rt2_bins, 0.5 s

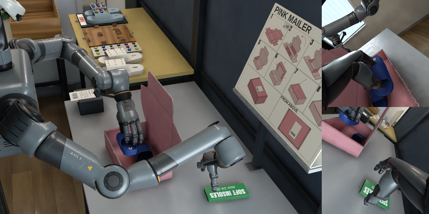R 645 -277 101, 0 0 -100, 15 99 0, 86, tips 17 -5 124, 28 97 125, 6 98 125, -17 98 121. L 425 -3 127, 0 -8 -100, -12 99 -8, 45, tips 20 -16 126, 25 -67 125, 6 -89 125, -17 -98 121. Base. Camera 154 -1181 1053, 27 79 -55, 95 -32 1

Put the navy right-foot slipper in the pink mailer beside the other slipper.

0 128 128 128 128 128 128 27 128 128 128 128 128 128 128 128 128 128 128 128 128 127 70 128 127 145 174 128 128 128 128 128 128 128 128 128 128 128 128 128 128 128
